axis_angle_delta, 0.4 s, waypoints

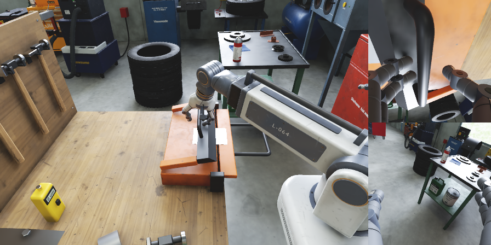R 653 -193 209, 77 60 -21, 64 -69 34, 126, tips 0 -75 146, 12 74 147, -12 74 147. L 432 530 145, 31 20 -93, -2 98 20, 38, tips 0 27 145, 12 -31 147, -12 -26 147. Camera -303 495 685, 79 9 -60, 7 -100 -5

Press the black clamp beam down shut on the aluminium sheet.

right position: 0.0 0.0 0.0
left position: 0.0 -1.0 -3.1; rotation: -0.13 0.96 0.23 2.5; gripper: 4.2; thumb: 0.0 0.0 0.0; index: 0.0 -0.6 0.2; middle: 0.0 0.0 0.0
